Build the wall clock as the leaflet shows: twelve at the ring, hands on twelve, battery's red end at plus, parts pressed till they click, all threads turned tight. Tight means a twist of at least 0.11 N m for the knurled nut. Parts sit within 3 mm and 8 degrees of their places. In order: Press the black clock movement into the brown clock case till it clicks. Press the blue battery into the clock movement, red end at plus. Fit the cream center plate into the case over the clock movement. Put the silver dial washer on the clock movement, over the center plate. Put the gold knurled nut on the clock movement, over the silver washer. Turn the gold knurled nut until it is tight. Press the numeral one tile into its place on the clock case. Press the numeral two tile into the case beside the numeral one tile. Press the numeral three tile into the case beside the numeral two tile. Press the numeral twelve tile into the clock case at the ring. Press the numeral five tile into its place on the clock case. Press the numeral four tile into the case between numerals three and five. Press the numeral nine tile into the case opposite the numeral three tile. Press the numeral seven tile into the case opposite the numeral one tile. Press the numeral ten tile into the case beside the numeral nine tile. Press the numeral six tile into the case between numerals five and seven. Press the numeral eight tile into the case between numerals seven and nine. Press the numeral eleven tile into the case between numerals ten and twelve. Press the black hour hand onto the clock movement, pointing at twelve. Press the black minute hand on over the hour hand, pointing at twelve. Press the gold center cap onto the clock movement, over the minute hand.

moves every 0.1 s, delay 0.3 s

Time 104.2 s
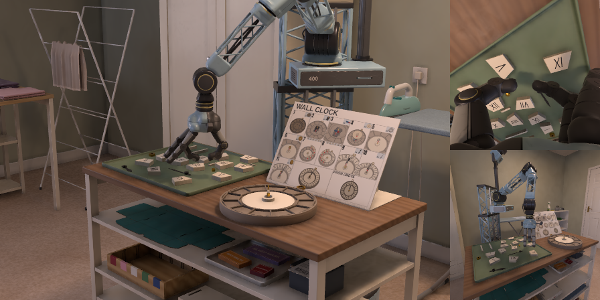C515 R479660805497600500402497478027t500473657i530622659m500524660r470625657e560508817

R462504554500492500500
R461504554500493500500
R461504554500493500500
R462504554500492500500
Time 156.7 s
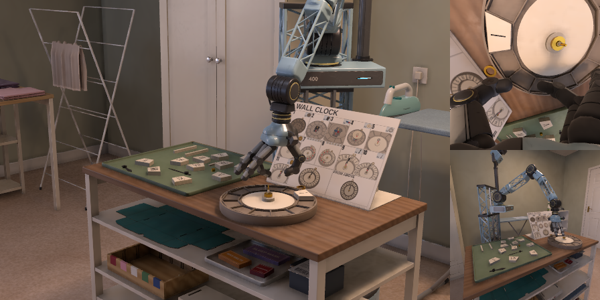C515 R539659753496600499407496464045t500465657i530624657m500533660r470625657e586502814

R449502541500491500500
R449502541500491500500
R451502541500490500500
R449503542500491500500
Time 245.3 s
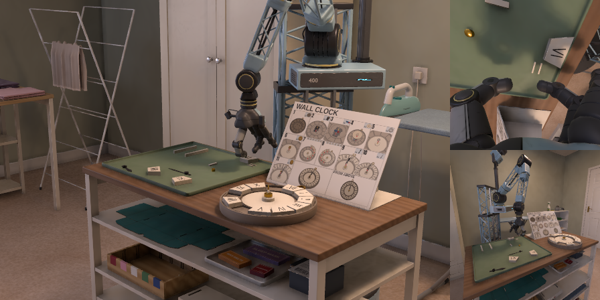C515 R524665839503600502567497574044t500465658i530624657m500533660r470623659e563488832

R501506512e483502508
R500505505
hold
R500501500
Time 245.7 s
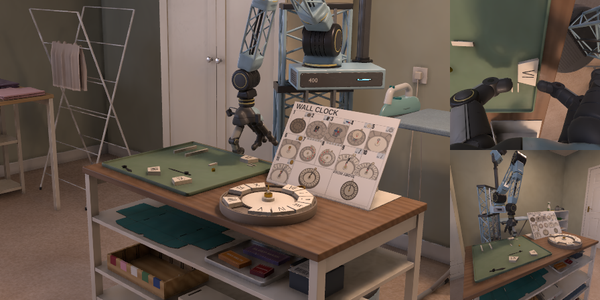C515 R524667853503600502572496569044t500465658i530624657m500533660r470623659e551487839

hold
hold
hold
R501505501
R501510502500499500500
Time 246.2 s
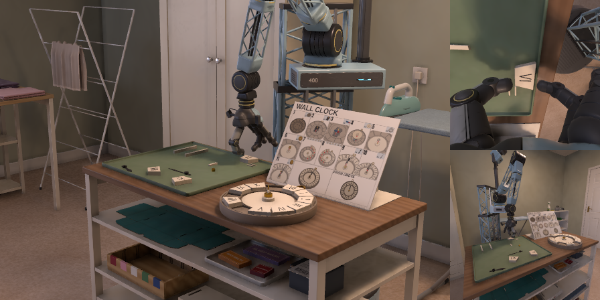C515 R524668854503600503572496569044t500465658i530624657m500533660r470623659e550488839

R501511501
R500510501t500502500m500498500r500502498
R501507500r500503497
R500504500
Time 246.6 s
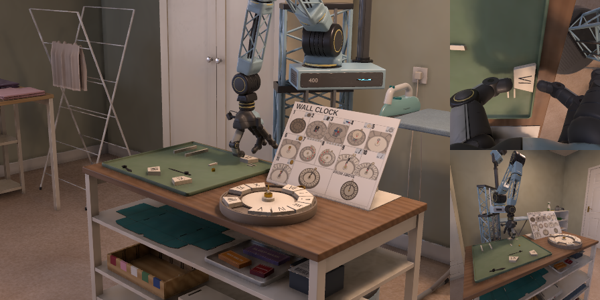C515 R524672855503600503572496570044t500465658i530624657m500533660r470623659e546490839

hold
hold
hold
Rt500504500m500497500r500502498
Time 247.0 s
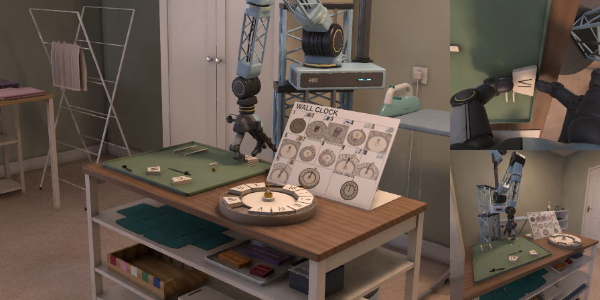C515 R524674855503600503571496570041t500467658i530624657m500531660r470623659e544492839

Rt500505500m500495500
Rt500502500m500495500
Rt500499500m500495500
Rt500500499i500499501m500498499r500502498
Rt500501499i500496504r500500499
Rt500503499i500494505m500498499r500499500
Ri500494505
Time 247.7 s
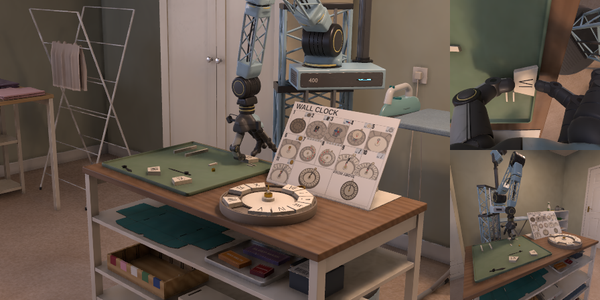C515 R524674855503600503571496570036t500468658i530624657m500527661r470622660e544492839

R500499500i500497502r500502499
R500498500i500497502
hold
hold
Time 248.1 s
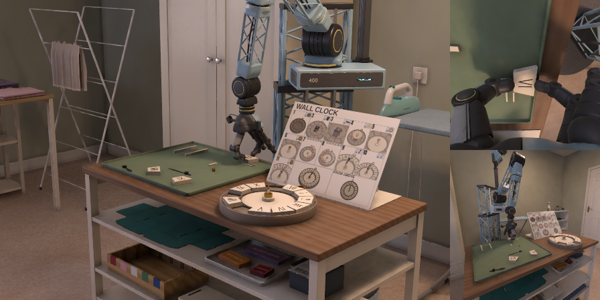C515 R524674855503600503571496570036t500469658i530618662m500528660r470616665e544492839

Ri500498501r500499501
hold
hold
R500497500t500503499i500498502m500496498
R500493499i500497503m500495498r500498501
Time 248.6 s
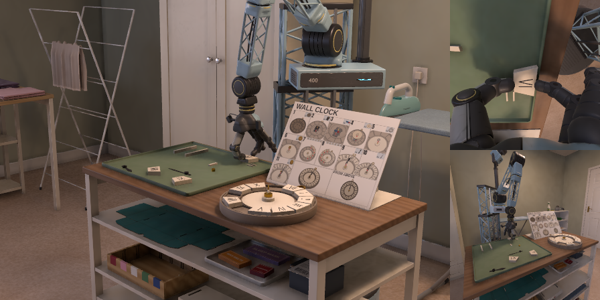C515 R524673855503600503571496570036t500469658i530615664m500528661r470619662e545492839

R500486494500499500500i500495503r500497502
R500480487500498500500i500493504r500497502
R499482474500491500500i500494504r500494504
R498486462500485500500
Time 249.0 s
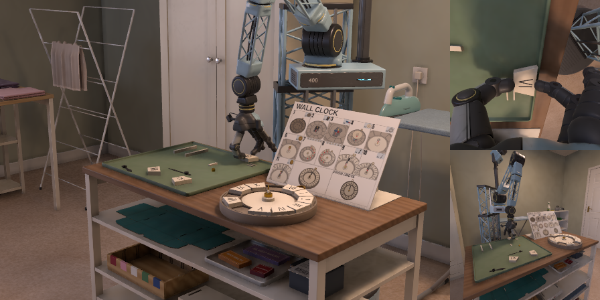C515 R524671854503600503571496570035t500469658i530613666m500528660r470617664e548489839

R497490454500478500500i500498502r500494504
R497493447500468500500i500498501r500495503
R497496442500461500500
R497497440500458500500r500496502
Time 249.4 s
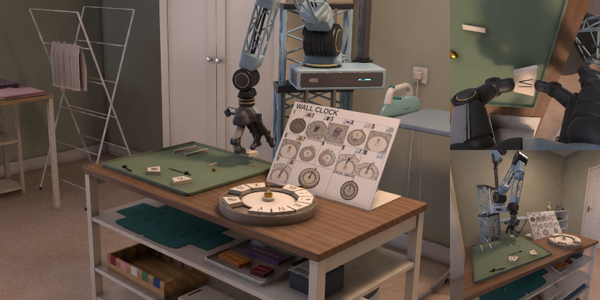C515 R523664841503600503559496581035t500469658i530607670m500528660r470611668e564487833

R497497440500458500500
R497496440499459500500
R497496440499459500500
R497497441499459501500
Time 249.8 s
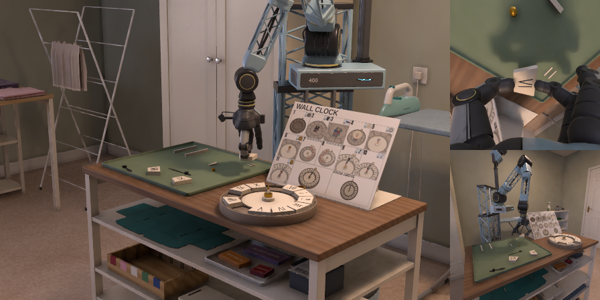C515 R522662816502600505504495600035t500469658i530605671m500528660r470606670e574492825

R497497441499459500500
R497497441499459500500
R496496441499460500500
R496496441499460500500
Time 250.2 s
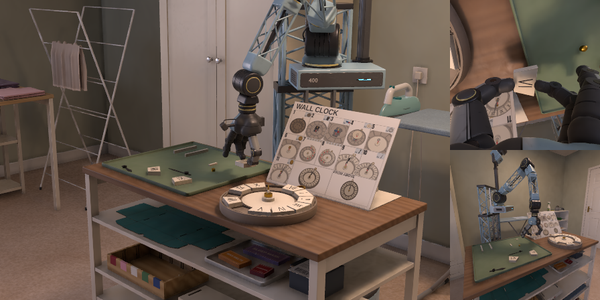C515 R520661790498600504444495583035t500469658i530605671m500528660r470605671e576497821

R497497441499459500500
R497497440499459499500
R497497440499459499500
R496497441499459500500
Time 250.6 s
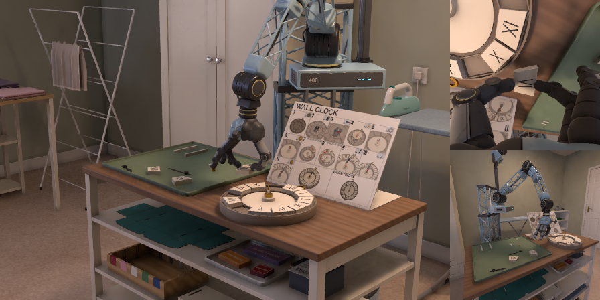C515 R518659764496600503406495534035t500469658i530605671m500528660r470605671e573504816

R496496441499460500500
R497497440499460499500
R497499443499465499500
R497503449498476500500
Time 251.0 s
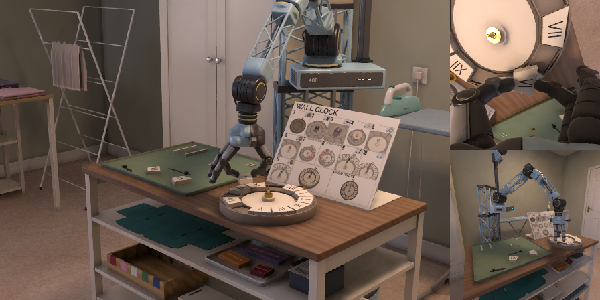C515 R517657738496600501404496471035t500469658i530605671m500528660r470605671e566516812

R498506455498485500500
R498511466499492500500
R499517478
R500515490499500500500
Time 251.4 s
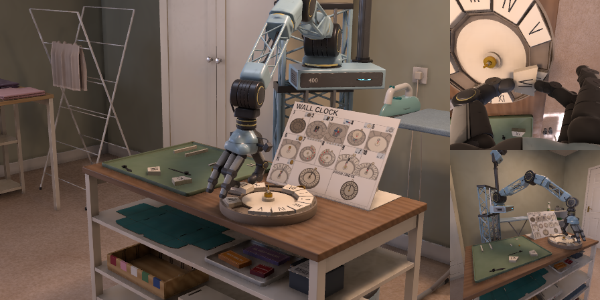C515 R515657714496600499427496432035t500469658i530605671m500528660r470605671e560535806

R500508497
R500502500
hold
R500501500499500500500
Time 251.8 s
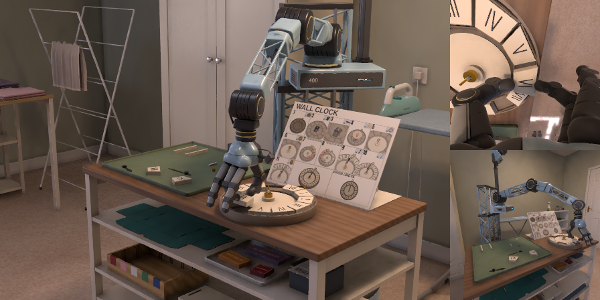C515 R515663706497600499430497428035t500469658i530605671m500528660r470605671e559547804

hold
hold
hold
R500504501500501500500
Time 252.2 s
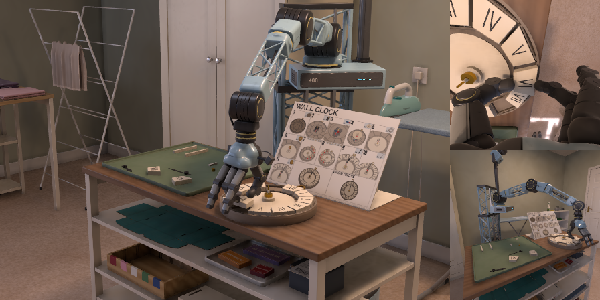C515 R515664706497600497430496428035t500469658i530605671m500528660r470605671e559546804

R500508501i500501499r500501499
R500510501t500502500i500503499m500496498r500503498
R500509500i500504498r500504498
R500508500i500504498r500505497
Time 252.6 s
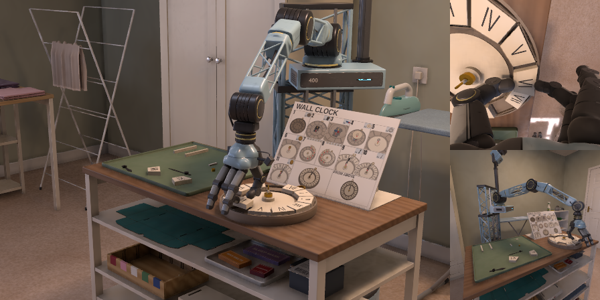C515 R515665706497600497430496429035t500469658i530605671m500528660r470605671e559547804

R500508500t500502499i500503498r500504498
R501509501i500503497r500503498
R501512501i500503498m500497499r500503498
R500514500i500503498
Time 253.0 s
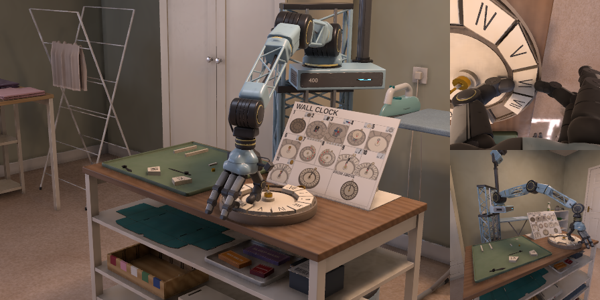C515 R515668706497600497430496429036t500469658i530610669m500528660r470610668e558550804

R500515500
Ri500501499m500497501r500502499
R500513501
Ri500501499
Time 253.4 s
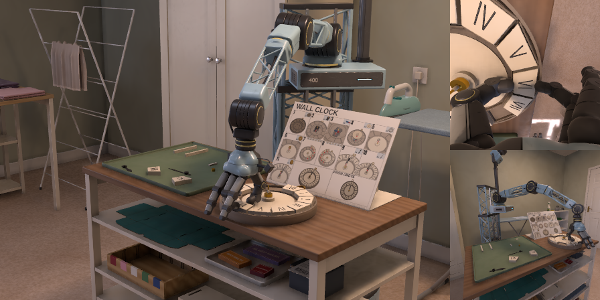C515 R515670706496600497430495429037t500468657i530613666m500528658r470613666e558551803

hold
R500512501t500502501
R501507501t500501500m500499500
R501501501t500499500i500499500m500500501
R500497501m500501500
R500494500t500498500
R500490500m500501500
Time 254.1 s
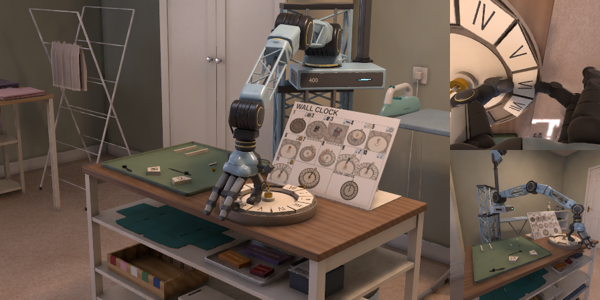C515 R515670706496600497430495429037t500468657i530614665m500528658r470615665e559550804

R499488502i500505497m500502501r500504496
R495488509t500499501i500506496m500504502r500507494
R488489517500497500500i500507495r500508493
R478493531500489500500t500499501i500507495r500507495
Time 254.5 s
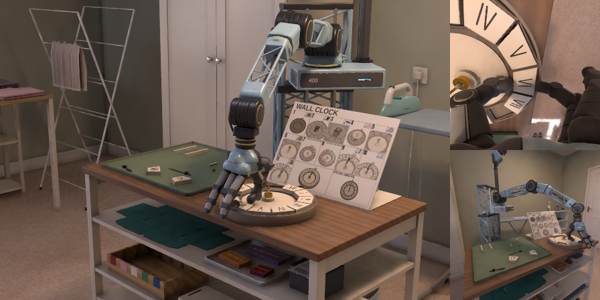C515 R515667706497600497430496429039t500466657i530613665m500529658r470615665e559547804

R469496543501480500500i500506495
R466498548501471499500r500502498
R466500548500465499500
R466501550500463499500
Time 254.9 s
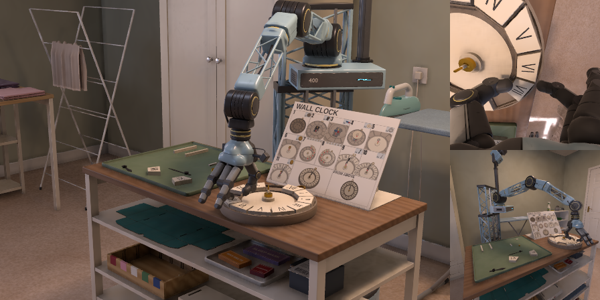C515 R508663716496600497438495421044t500465657i530622659m500532660r470623658e553534810

R465501551501462499500i500503497r500501499
R464501551501462500500i500503497
R464501550500462500500i500503497
R464500550500462499500i500506495
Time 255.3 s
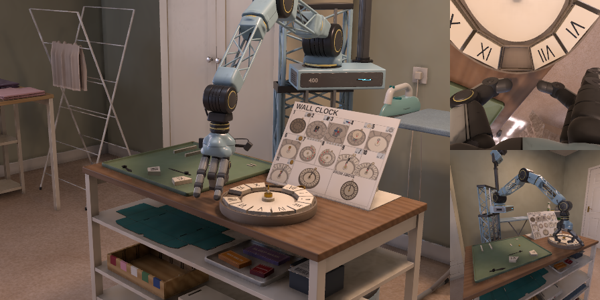C515 R493663738499600495487495401044t500465658i530619662m500532660r470624657e536523823

R464501551501462499500
R464502551501462499500
R465501550500462499500e461500545
R465501551500462499500e463502547
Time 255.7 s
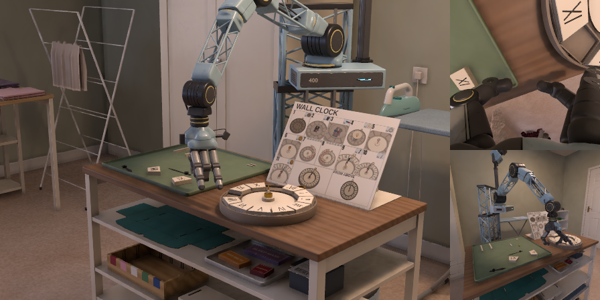C515 R477663760501600496544496410044t500465658i530620662m500532660r470625657e519518840

R464501551500461500500
R465501550500461500500
R465501550500462500500
R465502550500465499500
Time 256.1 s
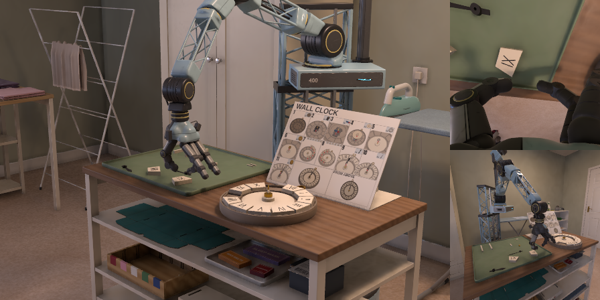C515 R462664782503600497587496450044t500465658i530624657m500532660r470625657e503518860

R466504549501473499500
R470505544501483500500
R478506531500493500500
R486507520
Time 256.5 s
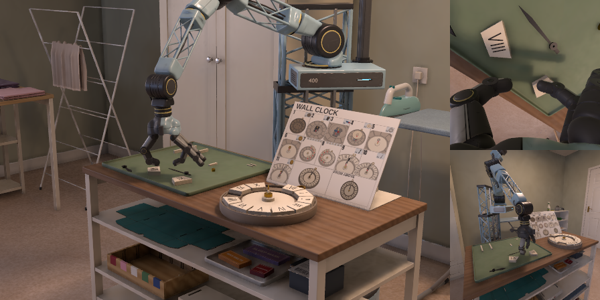C515 R447665804504600499600496503044t500465658i530624657m500532660r470625657e493521879

R494506509
R498504503
hold
hold
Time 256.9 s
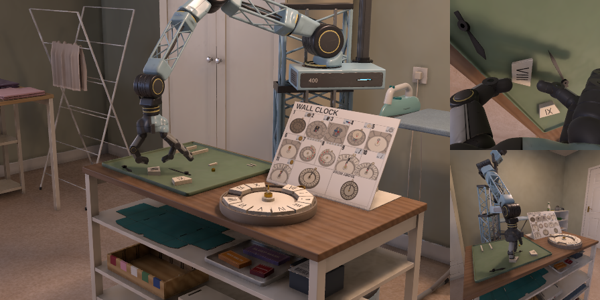C515 R438667817505600500599495514044t500465658i530624657m500532660r470625657e490523886

hold
R501500500
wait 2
R500505499500499500500
R499509499
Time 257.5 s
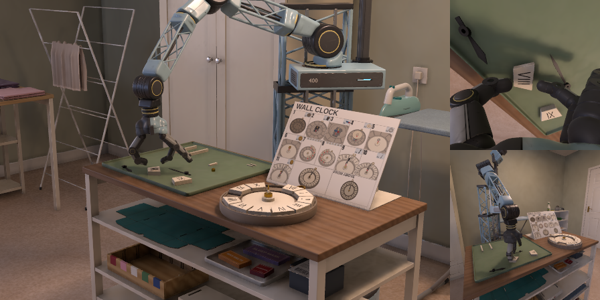C515 R438668817504600500599496513044t500465658i530624657m500532660r470625657e490524886

R499511499
R500509499m500499500
R501506500t500499501
R500504500t500500501i500498501m500498500r500497503
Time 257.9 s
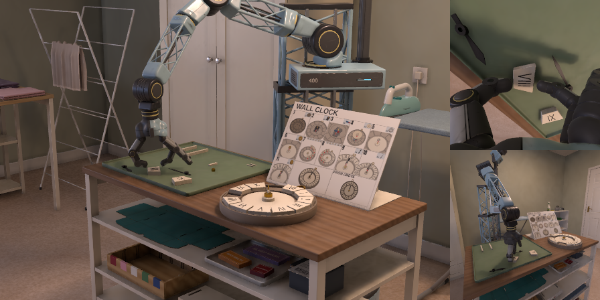C515 R438671817505600500599496514044t500465658i530624657m500532660r470625657e489526885

Ri500500499m500499500r500500501
Rt500499500i500501499
Rt500500499i500499501m500499500r500498502
Ri500501499r500500499
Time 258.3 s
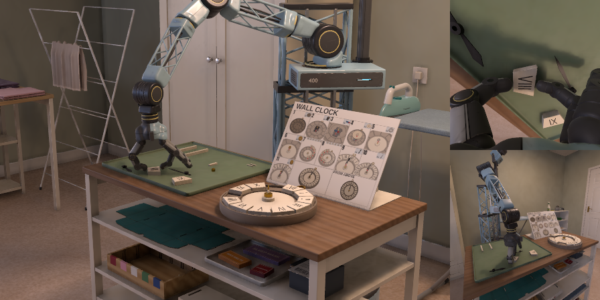C515 R438674817505600500599496514043t500464658i530622659m500531660r470624658e488528885

Rt500504500m500496501
Rm500496500
Rt500503500m500495500
Rt500505500m500495500r500505496
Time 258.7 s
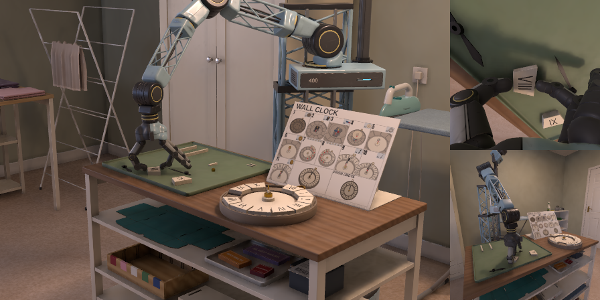C515 R438673816504600500599496514042t500465658i530624658m500530660r470621660e488528885

Rt500505500m500495500
Rt500501499i500500501m500499499
Rt500501499i500498502m500498498r500501499
Ri500496504r500498501
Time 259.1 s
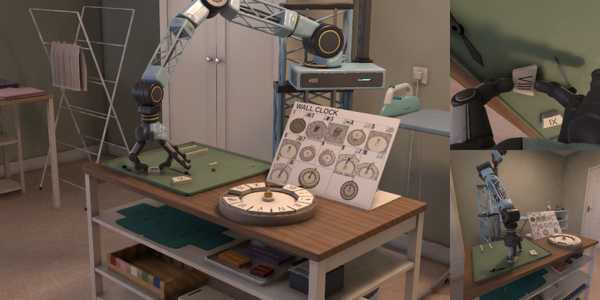C515 R438673816504600500599496514035t500468659i530624657m500527661r470621660e488528885

R501499500i500493506m500497499r500498502
Ri500493506r500499501
R500498500
hold
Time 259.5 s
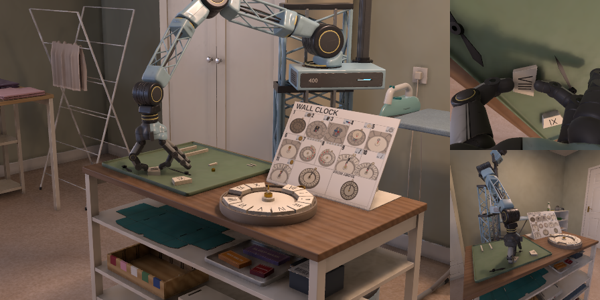C515 R438673817504600500599496514036t500468658i530621660m500527660r470618663e488527885

hold
hold
R500497500t500502499i500498501m500496498r500499501
R501493500i500497502r500497502
R504486496500501500500t500503499i500495503m500495498r500496503
